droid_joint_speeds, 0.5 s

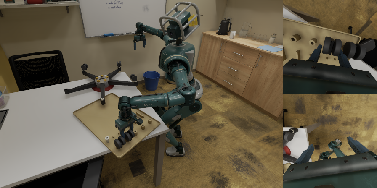R joints 114 79 -88 109 -78 112 -104, 368 -401 232, 1 0 -100, -70 -72 -1, 110. L joints 81 98 -85 89 92 -85 133, 319 603 68, 1 -1 -100, 61 79 -1, 52. Torso joints 237. Base. Camera 168 1187 733, 10 -82 -56, -99 -11 -1

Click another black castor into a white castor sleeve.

[0.00, 0.00, 0.00, 0.00, 0.00, 0.00, 0.00, 0.00, -0.02, 0.00, -0.02, 0.00, 0.00, 0.04, 0.02, 0.68, 0.000, 0.000, 0.000, 0.000]
